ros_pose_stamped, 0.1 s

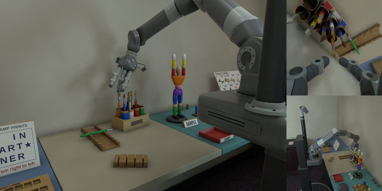R 707 205 226, 8 33 -94, -87 49 10, 22, tips 0 -24 176, 30 122 159, 0 22 178, -30 124 157. Base. Camera -312 593 403, 87 -45 -20, -46 -89 0
pose: {position: {x: 0.7072, y: 0.2048, z: 0.2256}, orientation: {x: -0.491, y: 0.854, z: 0.123, w: 0.117}}
gripper: {position: 0.0220}
thumb: {thumb_x: 0.0000, thumb_y: -0.0237, thumb_z: 0.1760}
index: {index_x: 0.0303, index_y: 0.1224, index_z: 0.1591}
middle: {middle_x: 0.0000, middle_y: 0.0216, middle_z: 0.1784}
ring: {ring_x: -0.0303, ring_y: 0.1243, ring_z: 0.1570}
base: {forward: 0.0000, left: 0.0000, turn_left: 0.000}

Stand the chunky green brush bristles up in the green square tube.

pose: {position: {x: 0.7060, y: 0.2029, z: 0.2324}, orientation: {x: -0.495, y: 0.853, z: 0.120, w: 0.112}}
gripper: {position: 0.0218}
thumb: {thumb_x: 0.0000, thumb_y: -0.0235, thumb_z: 0.1759}
index: {index_x: 0.0303, index_y: 0.1251, index_z: 0.1565}
middle: {middle_x: 0.0000, middle_y: 0.0217, middle_z: 0.1784}
ring: {ring_x: -0.0303, ring_y: 0.1238, ring_z: 0.1576}
